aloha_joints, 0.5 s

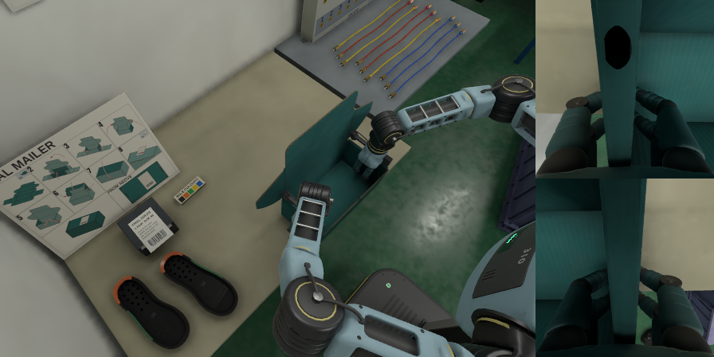R joints 75 38 -92 96 -103 81 -30, 473 -138 841, 0 0 -100, -1 -100 0, 4, tips 19 -10 131, 19 10 131, -19 10 131, -19 -10 131. L joints 99 32 -123 96 -84 62 -30, 475 145 840, 0 1 -100, 0 -100 -1, 4, tips 19 8 131, 19 -12 131, -19 -12 131, -19 8 130. Torso joints 691. Base. Camera 325 432 1722, 35 -33 -88, -70 -72 -1
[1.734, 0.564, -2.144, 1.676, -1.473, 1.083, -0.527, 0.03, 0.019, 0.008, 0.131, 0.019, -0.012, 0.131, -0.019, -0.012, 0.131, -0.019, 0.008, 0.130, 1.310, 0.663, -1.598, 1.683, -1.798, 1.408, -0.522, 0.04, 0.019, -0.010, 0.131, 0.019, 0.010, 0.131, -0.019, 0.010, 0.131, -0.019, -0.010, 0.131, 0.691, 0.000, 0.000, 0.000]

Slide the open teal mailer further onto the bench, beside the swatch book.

[1.730, 0.564, -2.134, 1.657, -1.462, 1.080, -0.545, 0.00, 0.019, -0.002, 0.127, 0.019, 0.009, 0.120, -0.019, 0.007, 0.122, -0.019, -0.010, 0.120, 1.314, 0.657, -1.594, 1.658, -1.797, 1.404, -0.550, 0.00, 0.019, 0.002, 0.125, 0.019, -0.008, 0.122, -0.019, -0.008, 0.122, -0.019, 0.008, 0.121, 0.691, 0.000, 0.000, 0.000]
